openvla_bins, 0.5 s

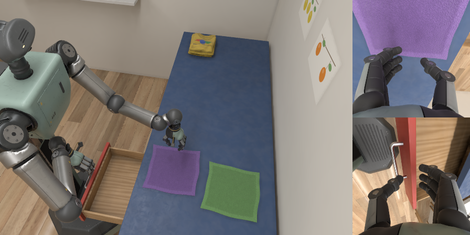R -479 279 1424, 38 65 66, 91 -13 -39, 35, tips 0 -27 145, 23 25 147, 0 25 147, -23 25 147. L -8 146 1449, 0 65 76, -98 -13 11, 40, tips 0 30 145, 23 -28 147, 0 -28 147, -23 -28 147. Base. Camera 2071, 0 -64 -77

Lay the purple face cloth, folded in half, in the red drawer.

192 125 96 133 109 146 73 128 128 128 128 129 128 128 128 128 128 130 128 128 128 128 128 128 128 81 128 128 128 128 128 128 128 128 128 128 128 128 128 128 128
